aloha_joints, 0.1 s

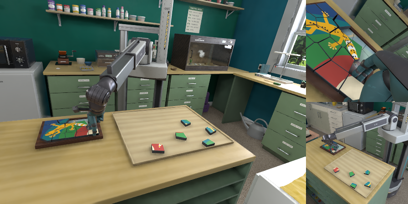R joints 6 79 280 -18 -105 144, 720 -135 31, 9 5 -100, -87 -48 -10, 43, tips 16 15 122, 24 73 123, 7 73 123, -8 28 65, -17 31 56. Torso joints 703. Base. Camera 1405 136 490, -92 0 -38, -4 100 9
[0.105, 1.383, 0.280, -0.311, -1.835, 2.520, 0.46, 0.016, 0.015, 0.122, 0.024, 0.073, 0.123, 0.007, 0.073, 0.123, -0.008, 0.028, 0.065, -0.017, 0.031, 0.056, 0.703, 0.000, 0.000, 0.000]

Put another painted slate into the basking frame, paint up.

[0.099, 1.398, 0.278, -0.322, -1.851, 2.514, 0.67, 0.016, 0.006, 0.122, 0.024, 0.085, 0.123, 0.007, 0.086, 0.123, -0.009, 0.029, 0.070, -0.017, 0.031, 0.061, 0.703, 0.000, 0.000, 0.000]
